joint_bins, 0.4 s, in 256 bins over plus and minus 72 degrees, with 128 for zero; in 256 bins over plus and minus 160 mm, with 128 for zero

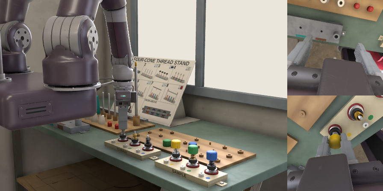R joints -36 33 35 88 1 24 69, 374 39 73, -1 1 -100, -57 -82 0, 26. L joints 20 15 27 103 0 35 -20, 396 311 190, 0 0 -100, 0 -100 0, 94. Torso joints 747. Base. Camera -360 -944 385, 63 75 -17, 76 -65 -1

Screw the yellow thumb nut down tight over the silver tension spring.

128 129 127 128 127 129 217 0 128 128 128 128 128 128 128 255 128 128 128 128
